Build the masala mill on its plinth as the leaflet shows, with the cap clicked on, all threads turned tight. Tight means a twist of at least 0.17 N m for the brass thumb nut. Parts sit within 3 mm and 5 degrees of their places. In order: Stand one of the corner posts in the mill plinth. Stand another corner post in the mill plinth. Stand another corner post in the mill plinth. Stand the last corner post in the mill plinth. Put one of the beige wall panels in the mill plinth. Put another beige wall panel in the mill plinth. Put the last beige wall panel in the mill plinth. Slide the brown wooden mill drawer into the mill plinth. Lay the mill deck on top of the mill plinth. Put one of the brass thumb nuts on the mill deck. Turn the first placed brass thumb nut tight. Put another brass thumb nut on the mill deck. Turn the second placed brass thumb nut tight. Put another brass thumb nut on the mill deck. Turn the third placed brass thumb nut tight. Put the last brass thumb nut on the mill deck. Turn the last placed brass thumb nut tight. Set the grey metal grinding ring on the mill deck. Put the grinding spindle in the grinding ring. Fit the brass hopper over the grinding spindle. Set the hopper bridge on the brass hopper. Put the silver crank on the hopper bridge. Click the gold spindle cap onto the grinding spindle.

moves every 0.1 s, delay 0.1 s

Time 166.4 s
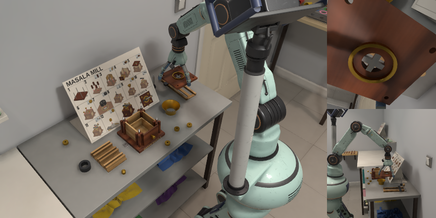C544 R517726545500600500434500575142t500413644i575541645m425542645e559613488

R470497457499499500500
R470499457499499500500
R470500457499499500500
R470500456499498500500
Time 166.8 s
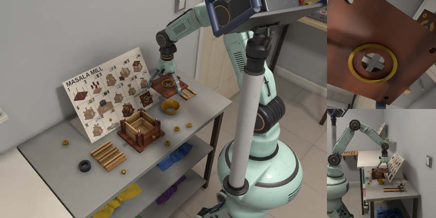C544 R504726525500600500433500574142t500413644i575541645m425542645e555610479

R470499457t500510503i482493506m519493506
R470499457499499501500
R470500456499499501500
R470501456
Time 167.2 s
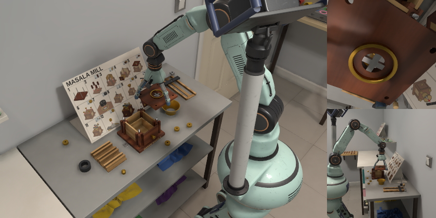C544 R491726506500600500432500573142t500414644i575542645m426542645e550610472

R469503457499499500500
R471506459499498500500
R477511467
R484514478
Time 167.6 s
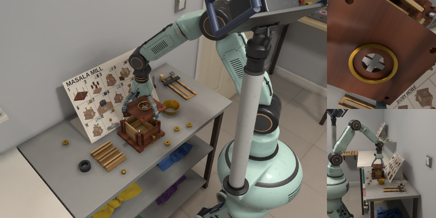C544 R479728489501600499430501572142t500414644i575542645m426542645e543612467

R492510489
hold
hold
hold
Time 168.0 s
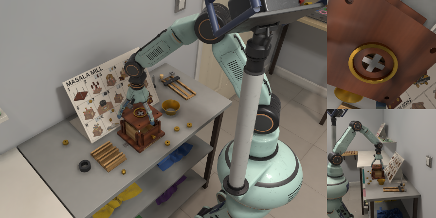C544 R477731486500600499430501572142t500414644i575542645m426542645e541613466

R499503499500499501500i481493506
R498507498
R499509498
R500509500
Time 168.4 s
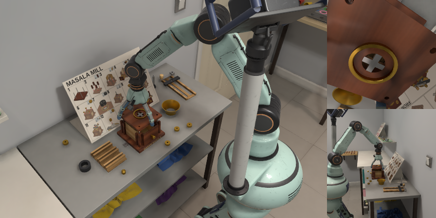C544 R476734485499600499430500571142t500414644i575542645m426542645e540614466

R500508500
R500508500
R500505500
hold
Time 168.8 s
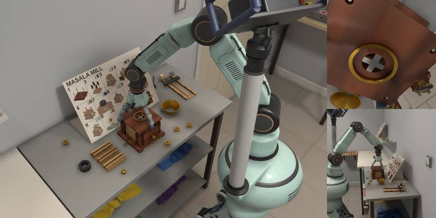C544 R476737485499600499430500571142t500414644i575542645m426542645e538616467

hold
R500501500
R500504500
R500506500
R500507500
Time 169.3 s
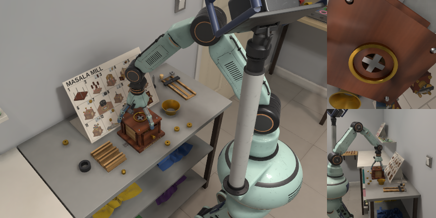C544 R476738485499600499430500571142t500414644i575542645m426542645e537616467

R500505500
Ri480494506
hold
hold
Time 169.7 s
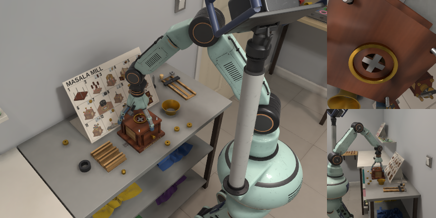C544 R476740485500600499430500571142t500414644i575542644m425542645e537617467

Rt500504502i491497504m509496504
Rt500499500i500499500m501500500
Rt500498499i502501499m498501499
Rt500496498i503502498m497502498
Rt500492495i506505495m494504495
Rt500494496i506505495m494504495
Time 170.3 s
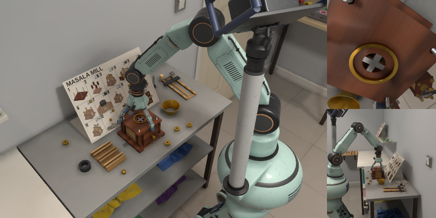C544 R476740485499600499430500571142t500409641i578544642m422544642e537617467

Ri504503497m496503497
Ri501501499m499501499
hold
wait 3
R500488500
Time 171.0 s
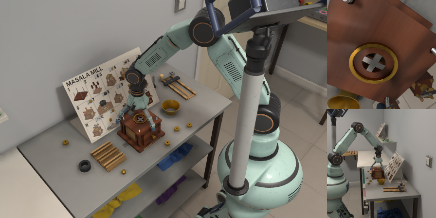C544 R476740485499600499430500571142t500406639i582547639m418547639e537617468

R501477500500499500500t500505504i494496504m506497504
R507477501500495500500t500511507i488493507m511494507
R513484502500491499500t500512507
R517490502500486499500t500511504i491495504m510494504
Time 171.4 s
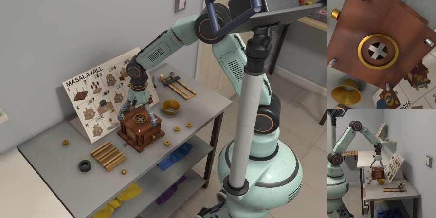C544 R479731486500600499425500566142t500415645i573542645m427542645e543612466

R520495502500481500500t500507502i491495502m509495502
R522498503500480500500t500505501i488493501m512493501
R523499503500480500500t500503500i489494500m511494500
R522499503500480500500t500505500i490495500m510495500
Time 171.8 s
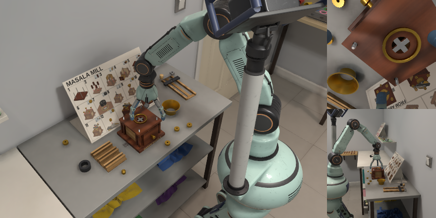C544 R489730487499600499409500541127t500423647i560534647m440535647e549608466

R522499503500480499500t500510500i490495500m509495500
R522500503500480499500t500510500i490494500m510494500
R522501503500480500500t500510500i490494500m510494500
R522501503500480500500t500509500i490494500m510494500
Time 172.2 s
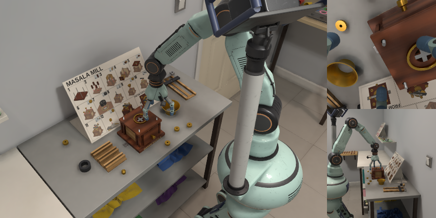C544 R498730488500600499401500512102t500434647i548528647m451528647e555605465

R523502503501480500500t500509500i490494500m510494500
R522504502501480500500t500509500i490494500m510494500
R521506502500480499500t500509500i490494500m510494500
R521508503500480499500t500510500i490494500m511494500
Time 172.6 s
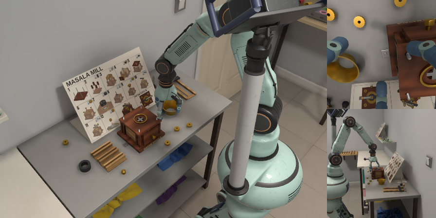C544 R508731490500600499402500481077t500446647i537521647m463521647e560603465

R519510503500480500500t500509500i490494500m510494500
R517513502500480500500t500511500i495497500m505497500
R515516501500480500500t500512500i496498500m504498500
R513518501500480499500t500512500
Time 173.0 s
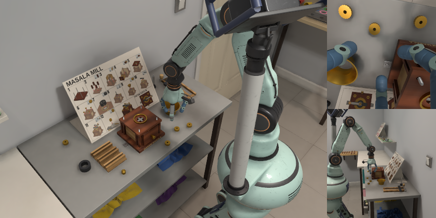C544 R516737491500600499412499452055t500459647i529516647m471517647e560603467

R510519502501480499500t500502499i496498499m504498499
R507521501501480500500t500504499i492496498m508495498
R505522500500480500500i498499499m502499499
R503522500500482500500t500508499i495497498m505497498
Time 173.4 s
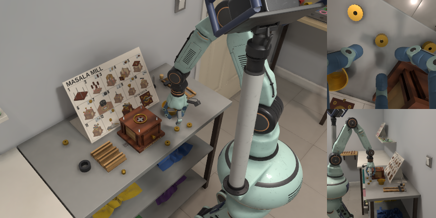C544 R519746491500600500431500428042t500465646i523514646m477513646e555607471

R502520501500485500500t500503500i504502501m496502501
R501512500500491500500i500499500m500499500
R500504500t500500501i504502502m496502502
Rm497502501
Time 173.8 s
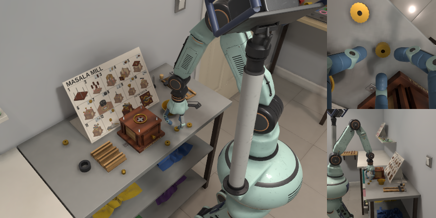C544 R520752491500600500442500419042t500469646i524514646m476514646e551610473

R500500500
R500501500t500504500i498499500m502499500
R501508499t500503499i495497498m506497498
R501516497500499500500t500503500i498499500m503498500
R501519498t500504499i495497499m505497499
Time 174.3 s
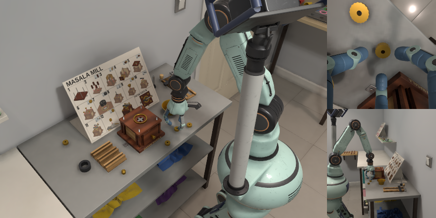C544 R520754491500600500442500419038t500472646i523513646m477513646e548612475

R500518499t500499500i501501500m499501500
R500511500t500500501i501501500m499501500
Rt500499501m498501501
hold
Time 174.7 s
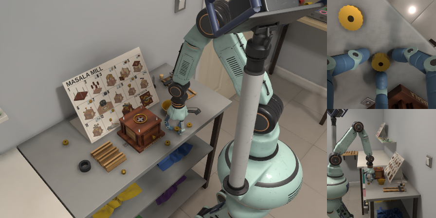C544 R520760491500600500443500418037t500473647i523513646m477513646e545615477

R500500500t500506500i497498501m503498501
Rm504497500
R500501500t500506500i496498500m505497500
Rt500506500i495497500m505497500
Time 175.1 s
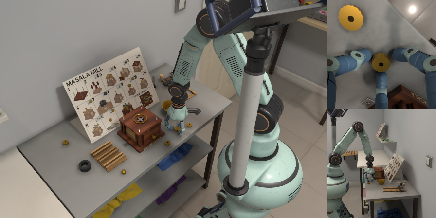C544 R520760491500600500443500418031t500478647i521512647m480512647e544615477

Rt500506500i495497500m505497500
Rt500506500i495497500m505497500
Rt500501500i497498500m505497500
Rt500504498i494497497m506497497
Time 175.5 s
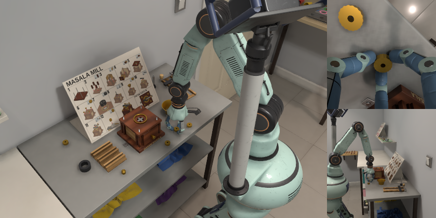C544 R520760491500600500443500418022t500483648i518510647m483509647e545615477

Rt500509495i489494494m510494494
Rt500513493i485491491m514492491
Rt500511494m514493492
hold
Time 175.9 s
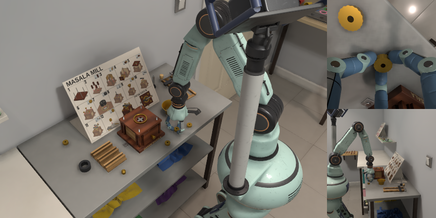C544 R520761491500600500443500418019t500484646i516510647m485508646e544615477

hold
R500487500500495500500i486492493
R500473500500487500500
R499463499500477500500
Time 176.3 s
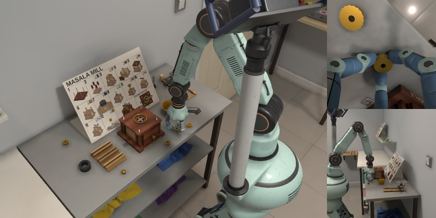C544 R520757491500600500447500415019t500484646i516510646m485508646e549611475

R497459499500468500500
R493457498500464500500
R490458497500463500500
R482462494500463500500
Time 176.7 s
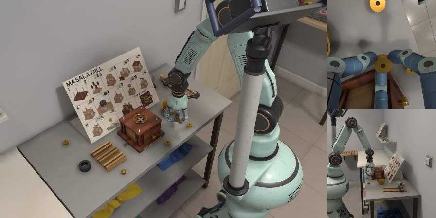C544 R518739490500600500492500400019t500484646i516510647m485508646e562602465

R475469492500463500500
R467481490500464499500
R461493488500464499500
R464502489500469500500
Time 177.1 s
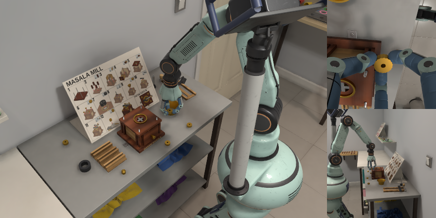C544 R506727486500600501546500411019t500484646i516510647m485508646e560602462

R473506491500476501500
R486504495500487501500t500510496i486491492m514495493
R496502498
R500500500
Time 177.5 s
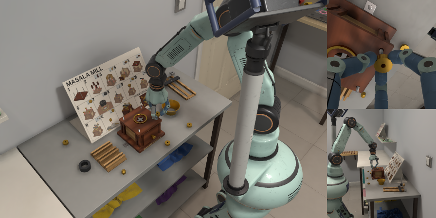C544 R496729483500600501570501429019t500484646i517510646m485508646e555605463

R500500500499500500500
hold
hold
R499504502501500499500
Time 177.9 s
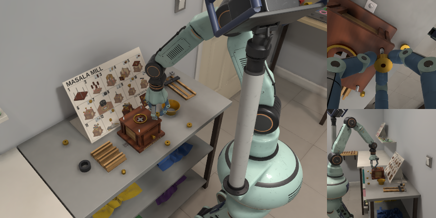C544 R496729482500600500570500429019t500484646i517509647m485509646e555605463

R499507503502500498500
R499509502
R500509501
R500508500
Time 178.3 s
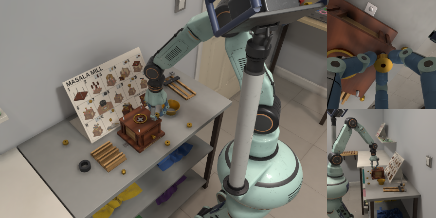C544 R496732483502600501570500429019t500484646i517509647m485509646e551606464

R500507500
hold
hold
R500501500
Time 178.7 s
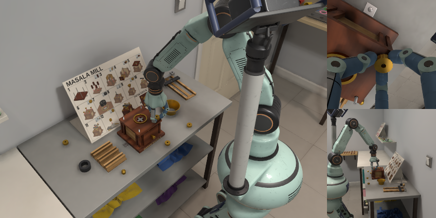C544 R496734483502600502570500429019t500484646i517510647m485509646e550607464

hold
R500501500501502500500
R500501501501510500500
R500500501500520500500
R500500501499532500500
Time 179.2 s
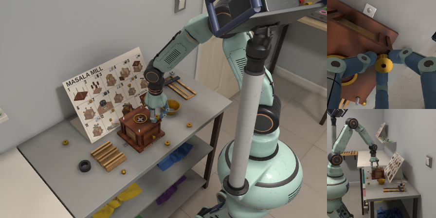C544 R496735483502600502563501422019t500484646i517509646m486509646e550607464

R500501501500542500500m512493494
R501501501500548500500
R501500501500552500500
R501500501500554500500
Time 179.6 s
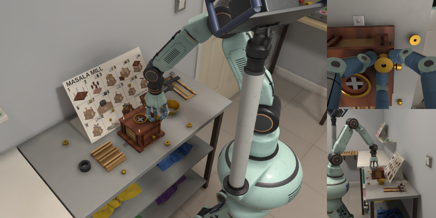C544 R496735484502600500503500400019t500484646i517509646m486509646e550607465

R502501501500555501500
R502500500500555501500t501509496i484493492
R501500500500555500500
R501501500499555500500
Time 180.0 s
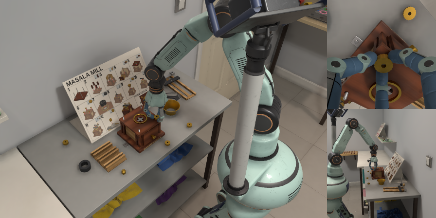C544 R497735484501600499428500430019t500484646i517510646m485509646e551607465

R501500500500555501500
R501500499500554500500
R501500499500555500500
R500500499500555500500
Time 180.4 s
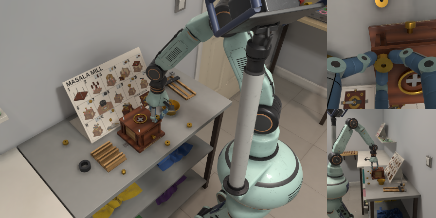C544 R497735484500600498400500505019t500484646i517510646m485509646e552607465

R500500499500555501500
R500500499500555501500
R500500499500555501500
R499500499500554501500
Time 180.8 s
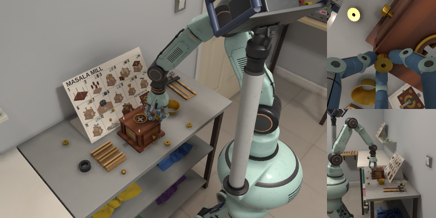C544 R497735483498600499436499577019t500484646i517510646m485509646e553606464

R499500499500555500500
R499500499500555500500
R499500500500555501500
R499500500500554501500
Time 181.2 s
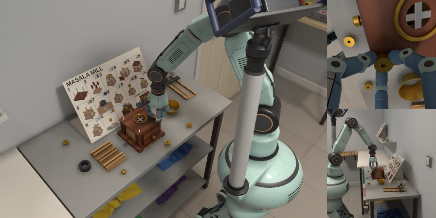C544 R497735483498600501513499599019t500484646i517510646m485509646e552606464

R498500500500554501500
R498500501500555501500
R499500501500555500500
R499500501500551500500
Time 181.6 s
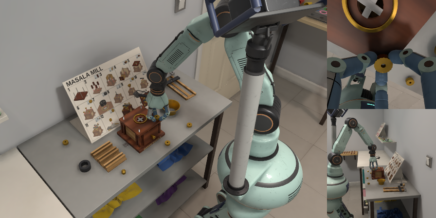C544 R496735483498600502575500566019t500484646i517510646m485509646e552606463

R499500501500546500500t501507496i488494494m510495495
R499500501500537500500t500502499i496498498m503498499
R499500501500525500500t500499500i501500500m499500500
R500500500500504500500t500497500i503502500m498501500
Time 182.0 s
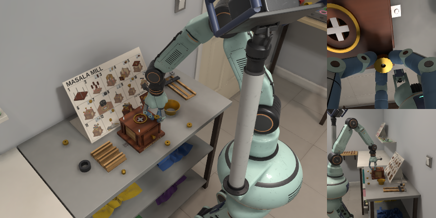C544 R496735483500600503600500500020t500484646i517510647m484509647e551607464

R501500500500484500500t500495500i504502500m496502500
R501499500500467500500t500493500i505502500m495503500
R501499499499456500500t500495500i502501500
R502499499499449500500m499501500
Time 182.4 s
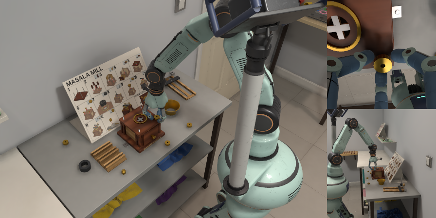C544 R496734483499600502595500531031t500477646i521512647m480511647e552606464

R502499501500445499500
R501499501500443499500i499499500
R501499501499443499500
R501499502499443499500
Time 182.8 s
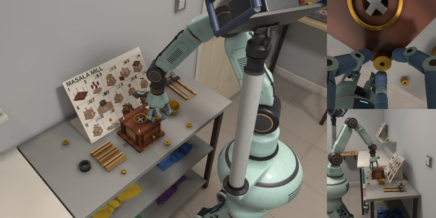C544 R497734483499600501542500591032t500476646i521512647m479512647e552606464

R500499502500443499500
R500499502500443499500
R499499501500443499500
R499500501500443499500
